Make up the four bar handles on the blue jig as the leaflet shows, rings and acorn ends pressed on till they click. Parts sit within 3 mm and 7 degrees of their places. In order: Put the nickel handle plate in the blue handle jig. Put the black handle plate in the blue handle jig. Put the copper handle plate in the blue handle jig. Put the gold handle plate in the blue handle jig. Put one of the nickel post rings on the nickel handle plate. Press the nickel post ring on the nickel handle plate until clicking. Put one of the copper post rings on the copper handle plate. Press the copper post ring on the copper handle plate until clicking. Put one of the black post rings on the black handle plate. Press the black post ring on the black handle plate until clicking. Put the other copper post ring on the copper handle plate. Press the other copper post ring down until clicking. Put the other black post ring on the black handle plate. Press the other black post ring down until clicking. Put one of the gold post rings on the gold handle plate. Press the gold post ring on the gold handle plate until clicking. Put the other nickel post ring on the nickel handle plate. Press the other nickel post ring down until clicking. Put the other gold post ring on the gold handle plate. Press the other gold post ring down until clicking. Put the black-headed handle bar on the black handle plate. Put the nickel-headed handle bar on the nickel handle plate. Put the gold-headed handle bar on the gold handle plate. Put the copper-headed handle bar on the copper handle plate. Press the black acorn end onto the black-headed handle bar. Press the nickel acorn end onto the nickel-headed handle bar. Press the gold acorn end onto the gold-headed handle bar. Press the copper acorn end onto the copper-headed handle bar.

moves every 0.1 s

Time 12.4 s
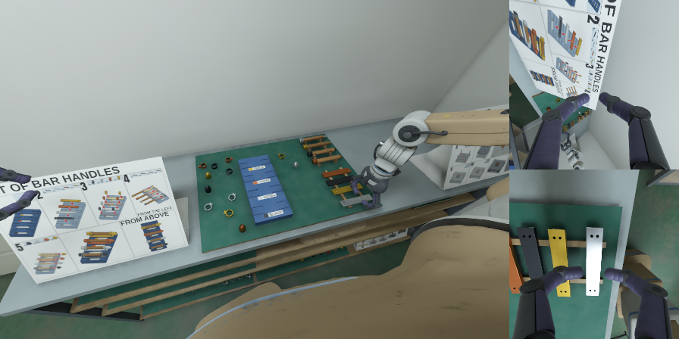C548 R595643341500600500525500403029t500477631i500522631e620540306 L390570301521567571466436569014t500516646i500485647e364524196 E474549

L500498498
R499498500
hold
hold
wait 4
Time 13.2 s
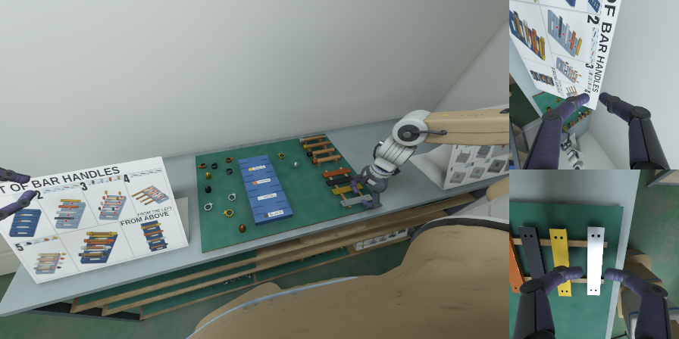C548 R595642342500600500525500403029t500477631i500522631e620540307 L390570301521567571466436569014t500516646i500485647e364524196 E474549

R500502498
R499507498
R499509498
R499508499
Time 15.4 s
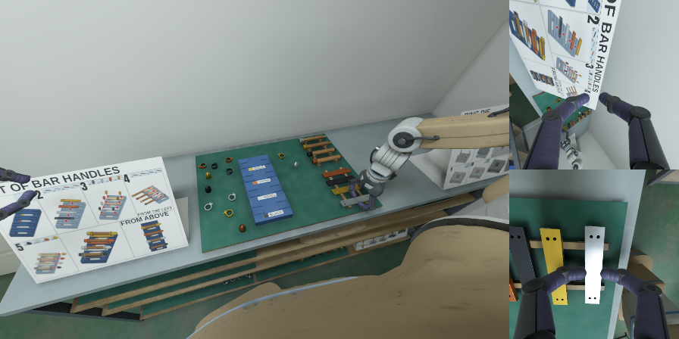C548 R594647341500600500525500403018t500481630i500516630e619541309 L390570301521567571466436569014t500516646i500485647e364524196 E474549

R500489499
R498478499
R494469499t500505498i500493497
R479464501
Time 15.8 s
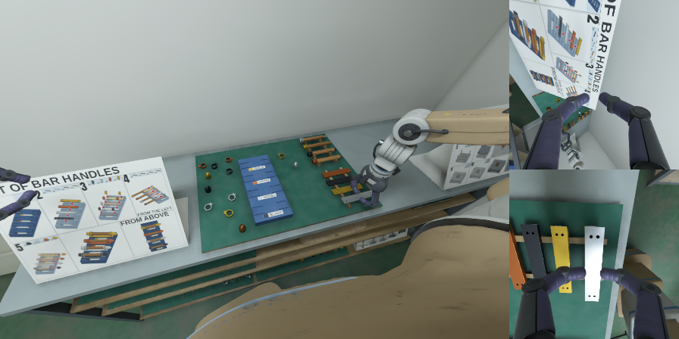C548 R593640341500600501525501403018t500481630i500515631e621539306 L390570301521567571466436569014t500516646i500485647e364524196 E474549

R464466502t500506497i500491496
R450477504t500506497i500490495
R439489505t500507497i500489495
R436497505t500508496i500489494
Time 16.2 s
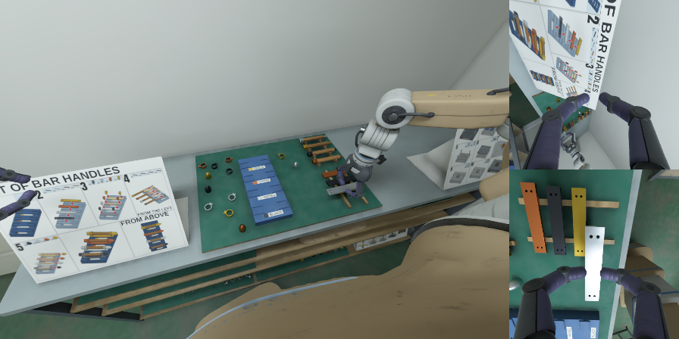C548 R574630344500600500525500403018t500481630i500515631e612536315 L390570301521567571466436569014t500516646i500485647e364524197 E474549

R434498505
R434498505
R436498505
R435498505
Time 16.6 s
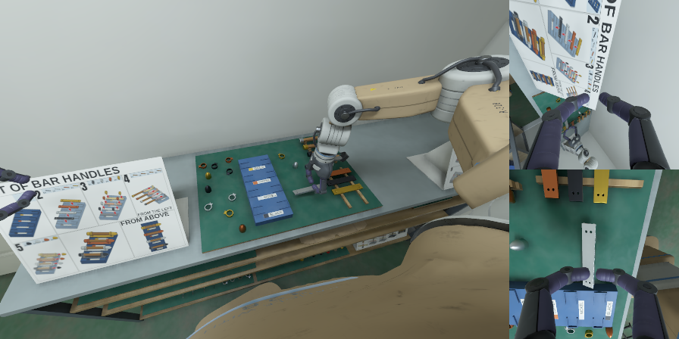C548 R550630346501600500525500403007t500486628i500510628e591536329 L390570301521567571466436569014t500516646i500485647e365524196 E474549

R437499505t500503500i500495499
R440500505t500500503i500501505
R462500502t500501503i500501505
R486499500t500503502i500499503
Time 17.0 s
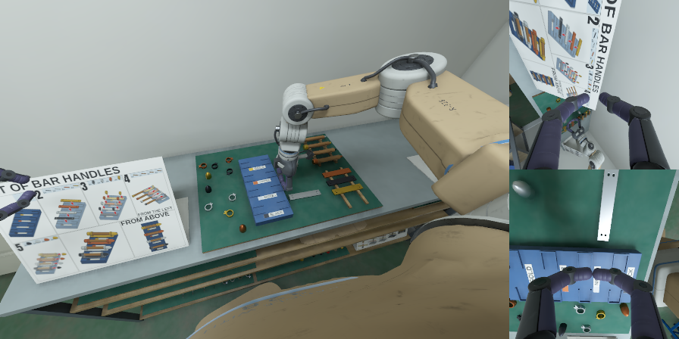C548 R524631348501600500525500403000t500489629i500506629e570538335 L390570301521567571466436569014t500516646i500485647e365524196 E474549

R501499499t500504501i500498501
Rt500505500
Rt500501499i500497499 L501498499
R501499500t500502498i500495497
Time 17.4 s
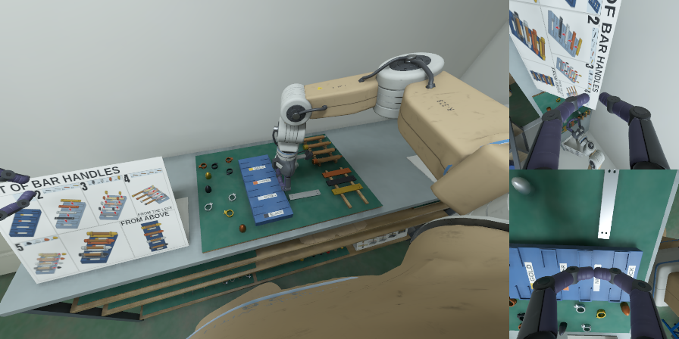C548 R523631348500600500525500403000t500492631i500506631e570538335 L390570301521567571466436569014t500516646i500485647e365524196 E474549

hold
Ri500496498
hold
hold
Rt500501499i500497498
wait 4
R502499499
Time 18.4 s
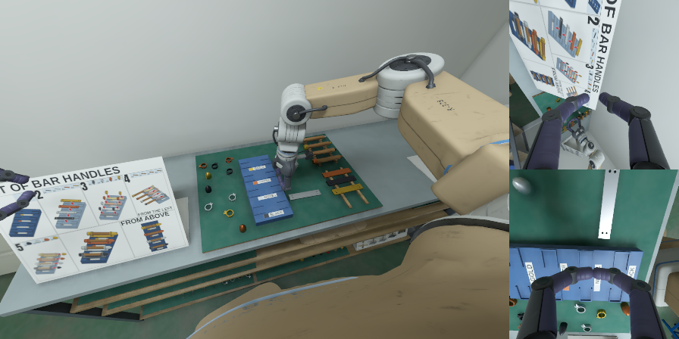C548 R524631348500600500525500403000t500492630i500505630e570538335 L390570301522567571466436569014t500516646i500485647e365524196 E474549

hold
R502499499
hold
hold
Rt500501499
hold
Ri500498499
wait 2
R511503499t500500499i500500499
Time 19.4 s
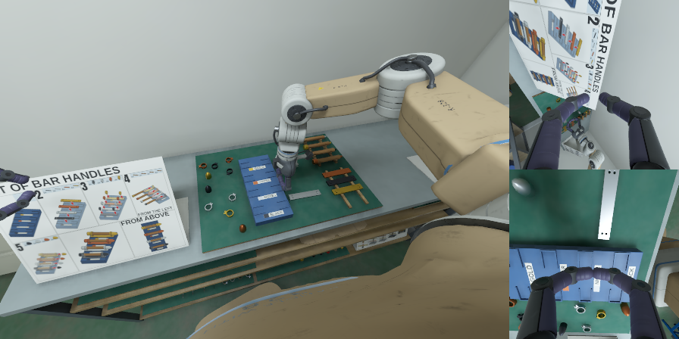C548 R524631348500600500525500403000t500491630i500505630e570538335 L390570301522567571466436569014t500516646i500485647e365524196 E474549

R522509500500501500500t500494500i500507500
R534514501500502500500t500487501i500516501
R541517502500503500500t500486502i500517501
R542518501500504500500t500491500
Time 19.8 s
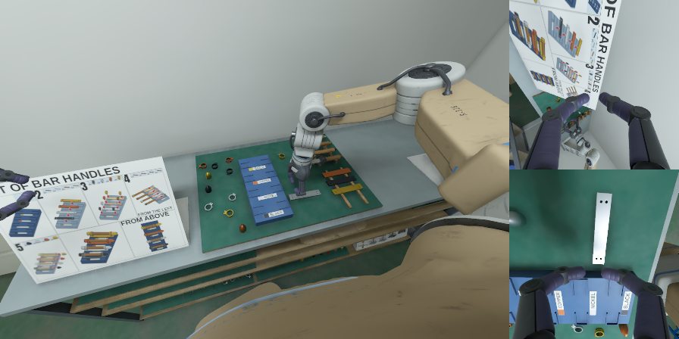C548 R538637349500600500522500402025t500478631i500520631e580540333 L390570300522567571466436569014t500516646i500485647e365524196 E474549

R539518501500504501500t500497500i500505500
R528517501t500500499
R518514501t500501500
R508508500
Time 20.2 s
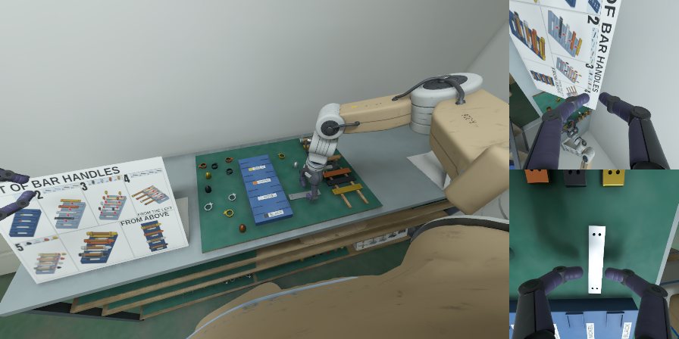C548 R549644350500600500519500402029t500477630i500522631e589544330 L390570301521567571466436569014t500516646i500485647e365524196 E474549

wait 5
R500498499
hold
hold
hold
R500499499
hold
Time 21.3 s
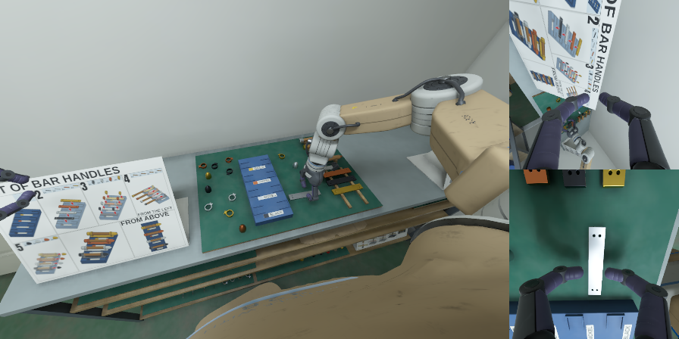C548 R548644350500600500519500402029t500477630i500522631e589544330 L390570301521567571466436569014t500516646i500485647e365524196 E474549

hold
hold
R500503497
R499507496
R500509497500499500500
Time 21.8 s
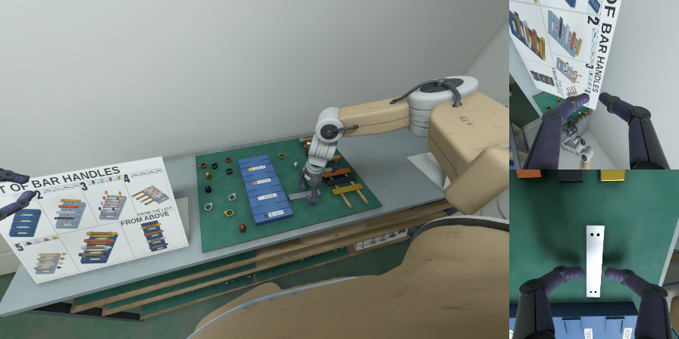C548 R548647349500600500519500402029t500477630i500522631e588545330 L390570301521567571466436569014t500516646i500485647e365524196 E474549

R500508499
R501506499
R501504499
hold
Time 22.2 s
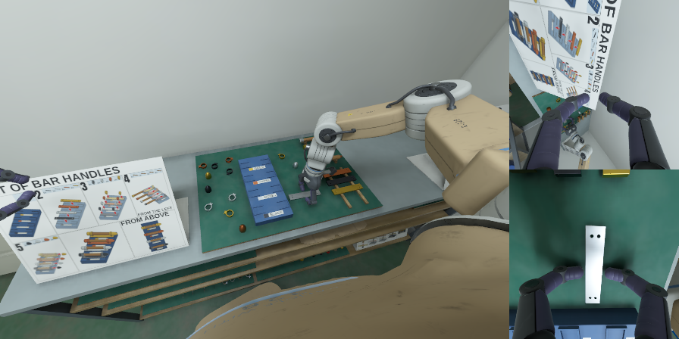C548 R548649349500600500520500402029t500477630i500522631e588547330 L390570301521567571466436569014t500516646i500485647e365524196 E474549

hold
Rt500505500i500494500
hold
R500499499i500494500
Rt500498499i500497499
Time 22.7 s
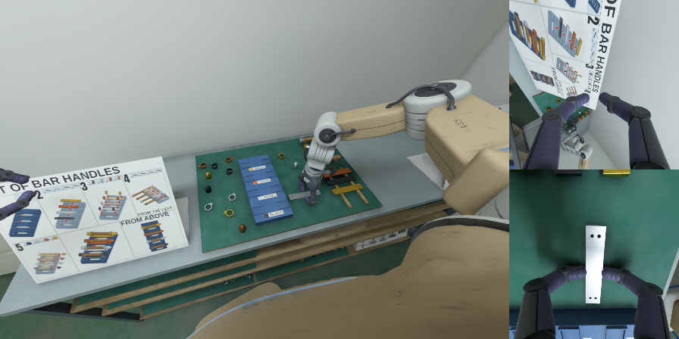C548 R548649349500600500520500402020t500481631i500518631e588547330 L390570301521567571466436569014t500516646i500485647e365524196 E474549

Rt500500498i500496497
Rt500503498i500492496
Rt500506497i500490495
Rt500503499i500495498
Rt500501500i500497499
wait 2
R501495499t500503499i500495498
R501489499
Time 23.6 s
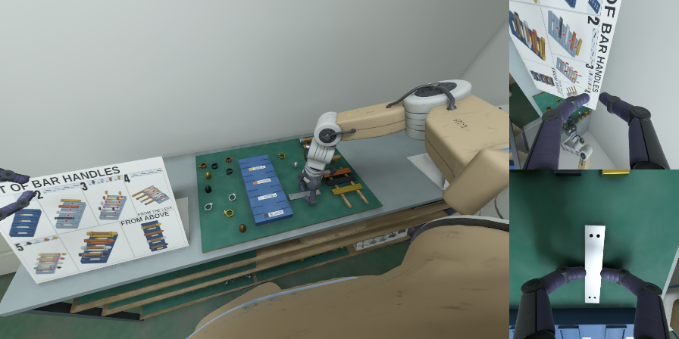C548 R548649349500600500520500402018t500481629i500516630e588547330 L390570301521567571466436569014t500516646i500485647e365524196 E474549

R499478499i500495498
R496467499t500504498i500494498
R488454499500499500500t500505498i500493497e494475505
R478451499t500506498i500492497
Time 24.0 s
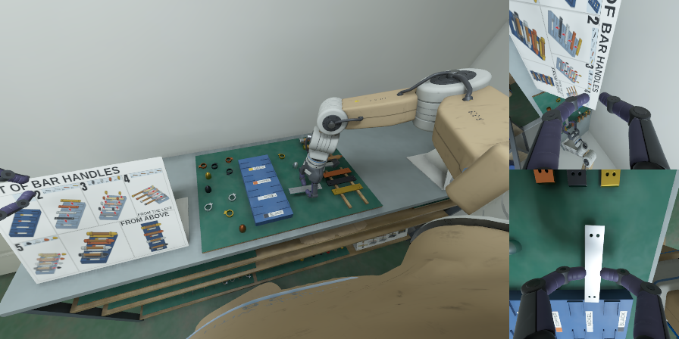C548 R546637349499600500520500402018t500481630i500516631e589540330 L390570301521567571466436569014t500516646i500485647e365524196 E474549

R459462500500498499500t500506497i500491496
R444480500499498499500t500507497i500490495e446486514
R435495500499498500500t500507496i500488494e436492513
R438505501500498500500
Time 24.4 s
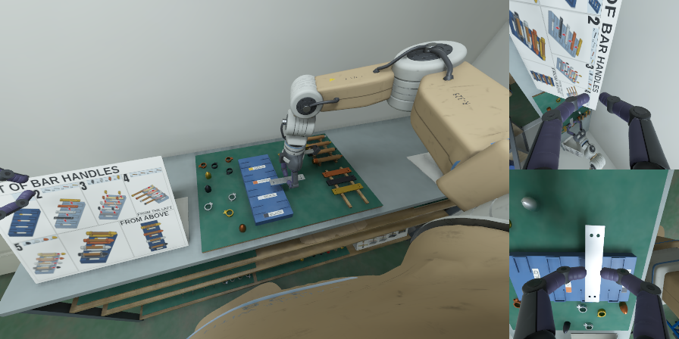C548 R525626349500600499523499403018t500481630i500516631e571533335 L390570301521567571466437570014t500516646i500485647e365524196 E474549

R453519500
R472531498500498501500
R489529499
R497522499
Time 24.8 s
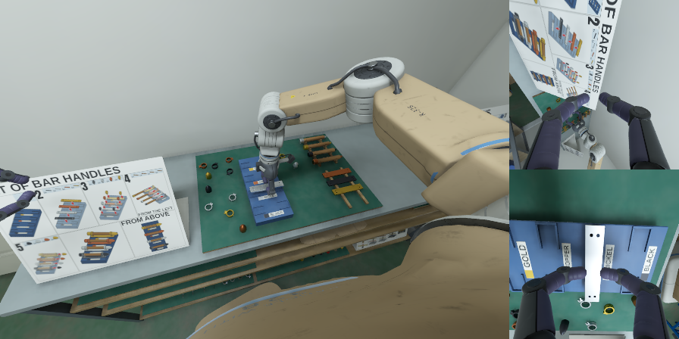C548 R511637349500600499525499403018t500481630i500516631e556541335 L390570300521567571466436569014t500516646i500485647e365524196 E474549

R500511500
R501503499501500500500
hold
hold
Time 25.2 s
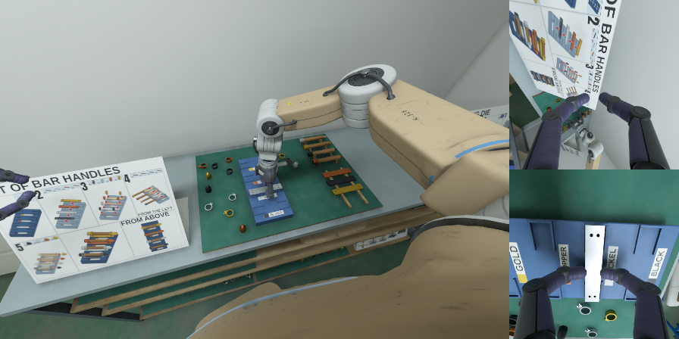C548 R510640349500600500525500403018t500481630i500516631e555543334 L390570300522567571466436569014t500516646i500485647e365524196 E474549

hold
hold
R502499500
R503499500
hold
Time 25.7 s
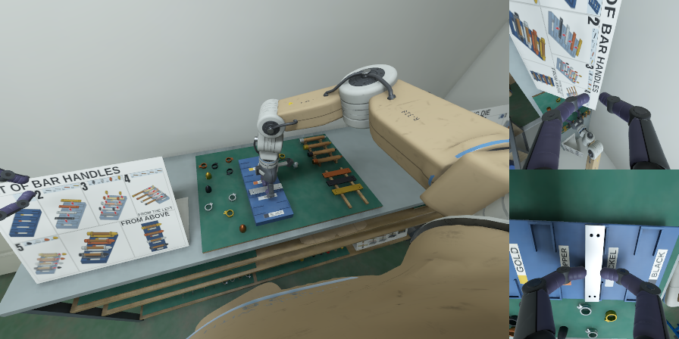C548 R511641349500600500525500403018t500481630i500516631e555543335 L390570300522567571466436569014t500516646i500485647e365524196 E474549

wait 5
R500498498
R499497497
R499497497500500499500
R500499498
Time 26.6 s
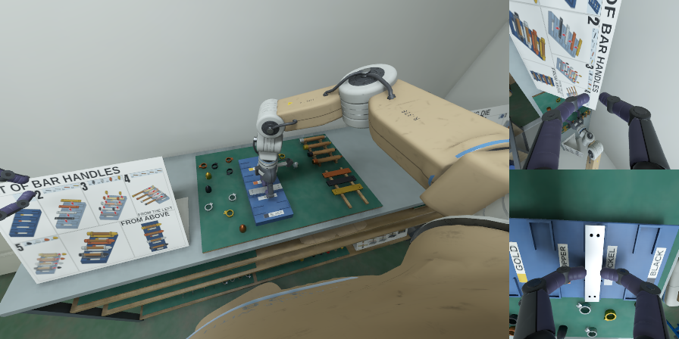C548 R510640349500600500525500403018t500481630i500516631e554543334 L390570300522567571466436569014t500516646i500485647e365524196 E474549

hold
R502501499
R502501500
R502502500
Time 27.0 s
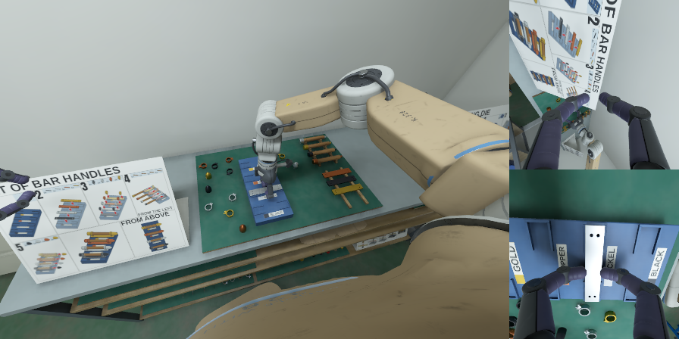C548 R510641349501600500525499403018t500481630i500516631e554543334 L390570300522567571466436569014t500516646i500485647e365524196 E474549

R501501499
hold
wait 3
R501499499t500504498i500494497
Rt500499500i500499500
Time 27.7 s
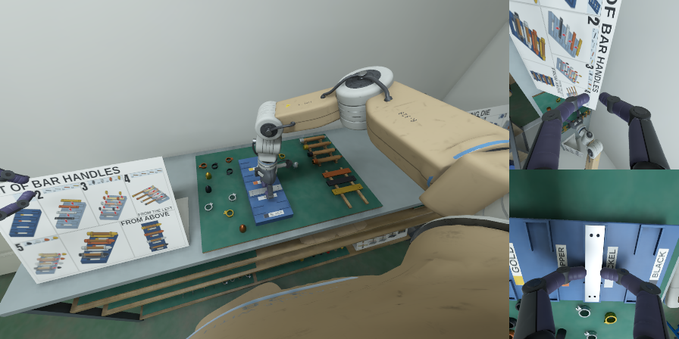C548 R510642349501600500525499403018t500481630i500516631e554543334 L390570300522567571466436569014t500516646i500485647e365524196 E474549

Rt500498500i500502500
R501498499t500496500i500505500
R501494499t500496500i500508500
R503490500t500498500i500505500
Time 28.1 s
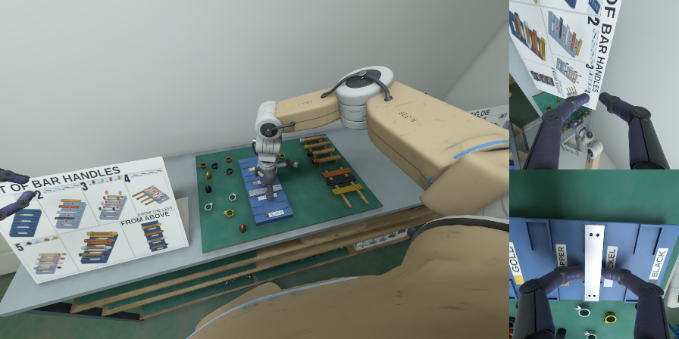C548 R510641349501600500525499403026t500478630i500520631e554543334 L390570300522567571466436569014t500516646i500485647e365524196 E474549

R510487501
R521485503
R536490506
R548497509
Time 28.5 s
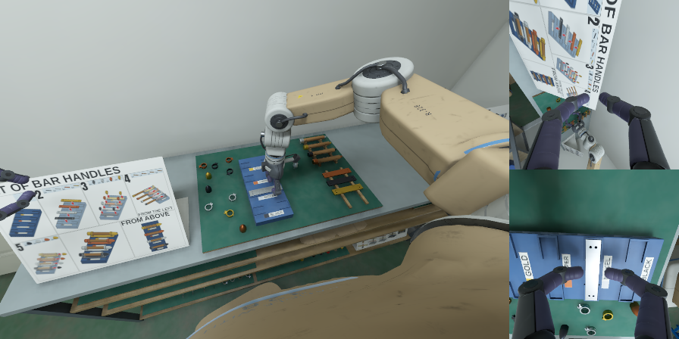C548 R518636350501600500525500403028t500477630i500522631e562540335 L390570300522567571466436569014t500516646i500485647e365524196 E474549

R557501511
R561502512
R562502512e543495491
R561502511
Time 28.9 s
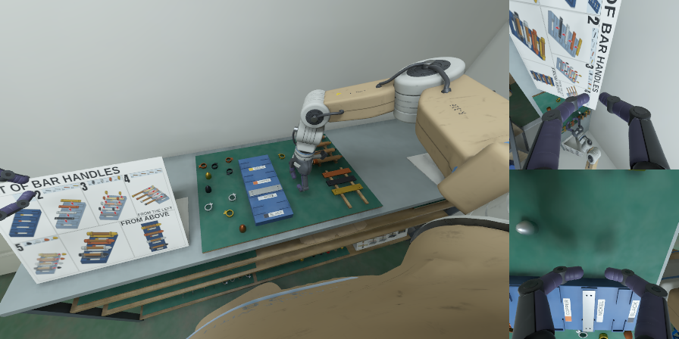C548 R542637355501600500525499403028t500477630i500522631e581539333 L390570300522567571466436569014t500516646i500485647e365524196 E474549

R561502511
R560503511
R561503512
R559502511501500500500
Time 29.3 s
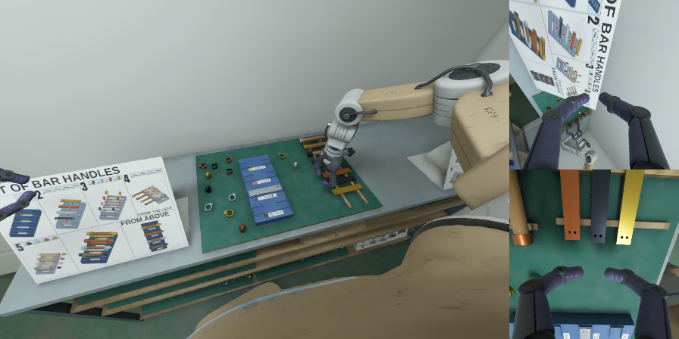C548 R567639360500600499525499403028t500477630i500522631e596538327 L390570301522567571466436569014t500516646i500485647e365524196 E474549

R553502510
R545502508
R532505505
R520508503
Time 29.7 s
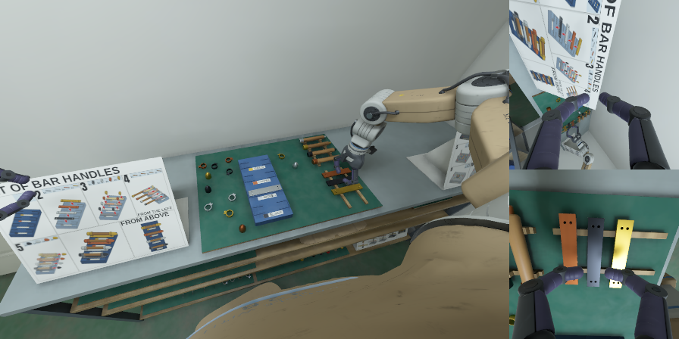C548 R586641364500600500525500403028t500477630i500522631e603540323 L390570301521567571466436569014t500516646i500485647e364524196 E474549

R509505501
hold
R500498499
hold
hold
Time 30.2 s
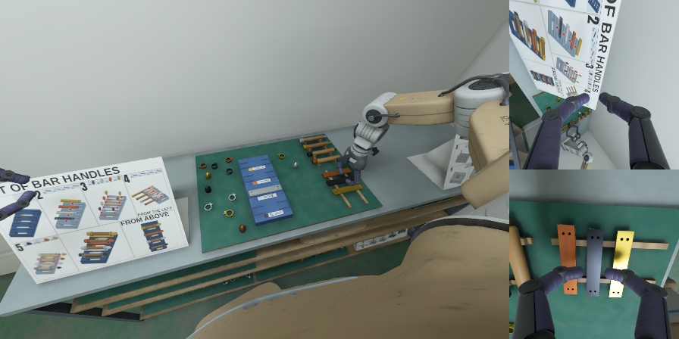C548 R588643365500600500525500403028t500477630i500522631e603540323 L390570301521567571466436569014t500516646i500485647e364524196 E474549

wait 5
R499498498
R498498498
hold
hold
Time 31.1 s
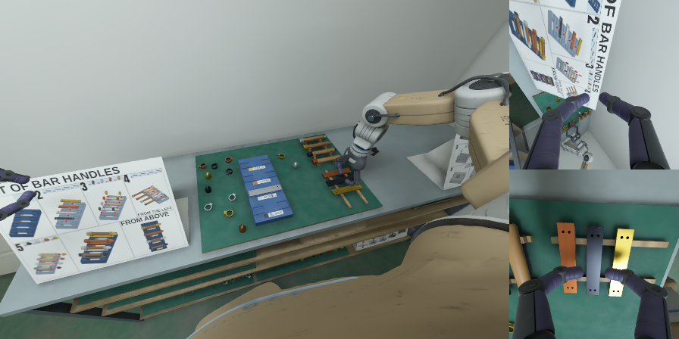C548 R588643365500600500525500403028t500477630i500522631e603540323 L390570301521567571466436569014t500516646i500485647e365524196 E474549

hold
R499503498
R497506498500501501500
R497508498
R499508499500500500500
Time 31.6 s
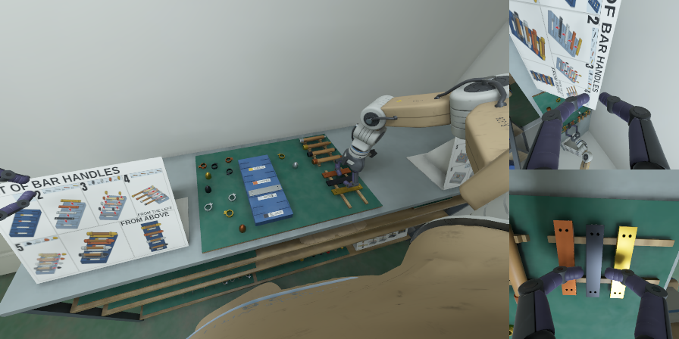C548 R587645364500600500524500403028t500477630i500522631e602542323 L390570301521567571466436569014t500516646i500485647e365524196 E474549

R500506499
R500503499
R500501499i500500499
hold
R500500498
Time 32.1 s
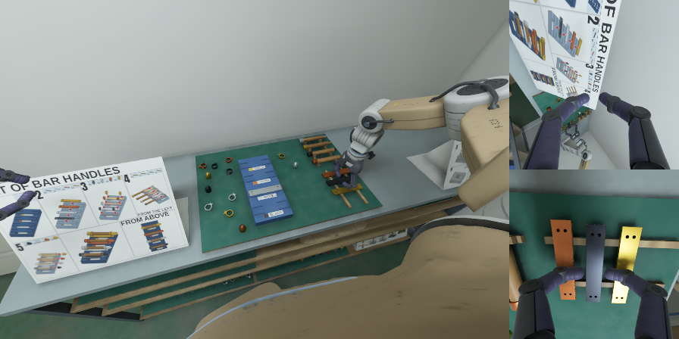C548 R587647365500600500525500403028t500478629i500522630e602543324 L390570301521567571466436569014t500516646i500485647e365524196 E474549

Rt500505501i500495500
Rt500504501
Rt500504500i500495500
R500500499t500502500i500495500
Rt500498500i500499500
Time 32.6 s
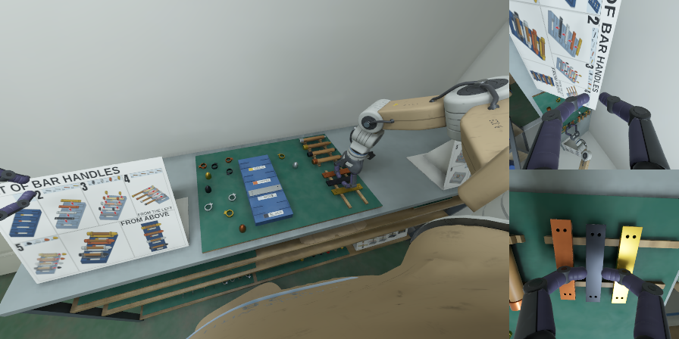C548 R587647365500600500525500403019t500482630i500518631e602543324 L390570301521567571466436569014t500516646i500485647e365524196 E474549

Rt500500499i500495498
Rt500501499
Rt500503500i500495498
Ri500495498
hold
Rt500502499
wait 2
R500495499
R500489499
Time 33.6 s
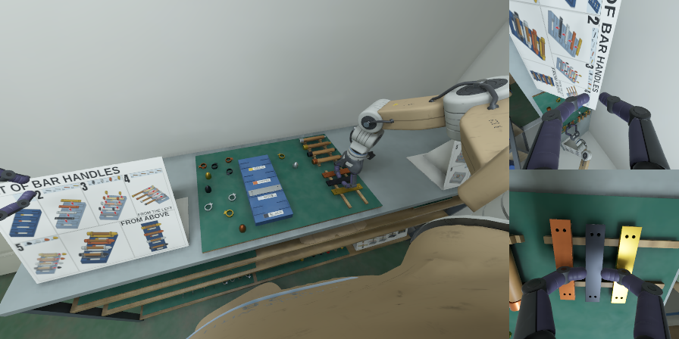C548 R587647364500600500525500403018t500482629i500516630e602543324 L390570301521567571466436569014t500516646i500485647e365524196 E474549

R497478497
R491469494t500504498i500493497
R475470487t500505498
R457476480i500492497
